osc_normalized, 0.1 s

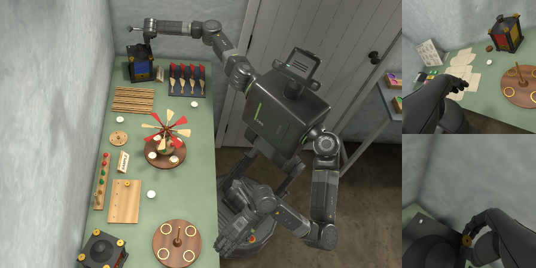R 26 -868 179, 0 0 -100, -57 -82 0, 16, tips 15 31 124, 24 61 125, 6 63 125, -10 42 57, -22 41 52. L 483 203 287, 0 0 -100, -100 0 0, 96, tips 15 12 123, 21 -106 124, 4 -106 125, -13 -107 122, -28 -104 102. Base. Camera 939 374 1521, -45 -37 -81, -74 67 10

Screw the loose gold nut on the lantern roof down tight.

[0.004, 0.003, -0.001, 0.005, 0.002, -0.246, 0.95, -0.006, -0.041, 0.009, 0.004, 0.023, 0.005, 0.000, 0.021, 0.005, 0.000, 0.000, 0.000, 0.000, 0.000, 0.000, 0.003, 0.001, -0.001, 0.000, 0.000, 0.000, -1.00, 0.000, 0.000, 0.000, 0.000, 0.000, 0.000, 0.000, 0.000, 0.000, 0.000, 0.000, 0.000, 0.000, 0.000, 0.000, 0.000, 0.000, 0.000]
